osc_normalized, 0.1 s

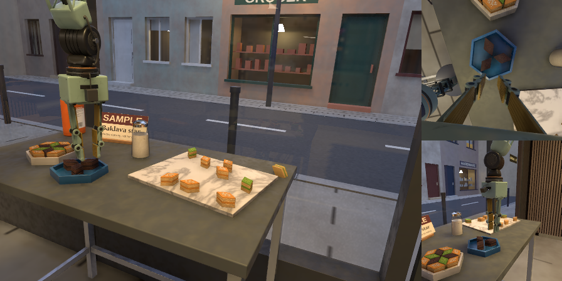R 616 128 102, 0 1 -100, 93 -36 0, 38. Base. Camera -41 -590 420, 88 39 -28, 42 -91 5

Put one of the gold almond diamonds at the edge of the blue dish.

[0.028, -0.138, 0.006, -0.002, -0.003, 0.014, 0.48, 0.000, 0.000, 0.000]
